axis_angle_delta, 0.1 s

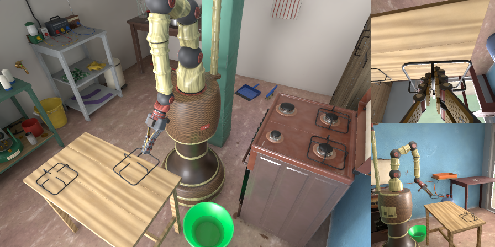R 270 -379 830, 28 -59 -76, 89 45 -1, 5. Base. Camera 1055 -500 1658, -69 30 -66, 44 90 -4

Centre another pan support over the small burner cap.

position: 4.5 3.3 1.1; rotation: -0.11 -0.25 0.96 1.6; gripper: 0.0
base: 0.0 0.0 0.0
